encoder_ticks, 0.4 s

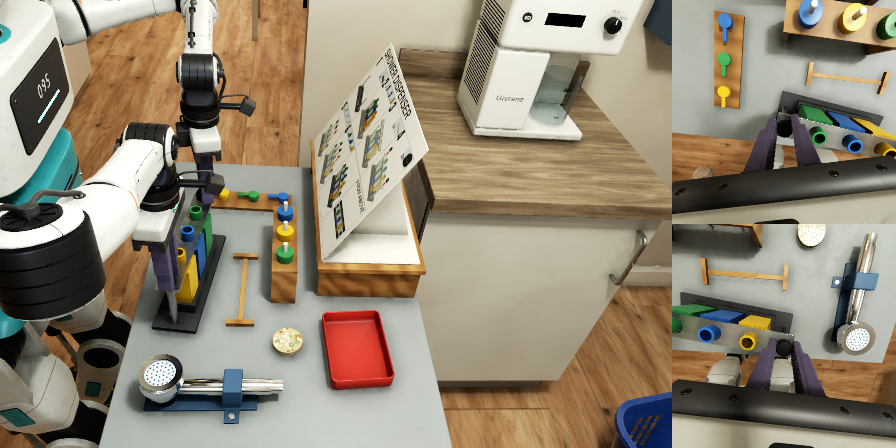R joints 109 39 -109 130 -83 76 93, 320 -130 954, 0 0 -100, -9 -100 0, 25. L joints 99 33 -100 119 95 -83 -80, 360 100 953, 0 0 -100, 25 -97 0, 23. Torso joints 385. Base. Camera 482 -769 1638, 13 75 -65, 99 -8 10
3283,2490,813,3529,1105,2910,3111,25,3177,2425,916,3406,3128,1109,1135,23,385,0,0,2048

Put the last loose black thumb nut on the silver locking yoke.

3300,2485,795,3527,1110,2896,3697,14,3161,2412,931,3399,3123,1098,558,14,386,0,0,2048
